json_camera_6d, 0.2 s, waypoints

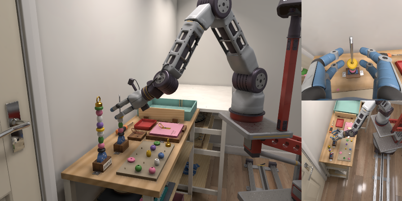R -137 46 1030, -78 46 43, 37 -22 90, 39, tips 18 -28 147, 18 28 147, -18 28 147, -18 -28 147. Base. Camera 1243, -1 -97 -24
{"arm": {"position": [-0.137, 0.046, 1.030], "rotation": [-0.508, -0.861, 0.002, 0.368, -0.215, 0.905], "gripper": 0.039, "thumb": [0.018, -0.028, 0.147], "index": [0.018, 0.028, 0.147], "middle": [-0.018, 0.028, 0.147], "ring": [-0.018, -0.028, 0.147]}, "base": [0.000, 0.000, 0.000]}

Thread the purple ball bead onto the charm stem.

{"arm": {"position": [-0.128, 0.047, 1.026], "rotation": [-0.505, -0.863, 0.001, 0.369, -0.215, 0.904], "gripper": 0.040, "thumb": [0.018, -0.028, 0.147], "index": [0.018, 0.028, 0.147], "middle": [-0.018, 0.028, 0.147], "ring": [-0.018, -0.028, 0.147]}, "base": [0.000, 0.000, 0.000]}
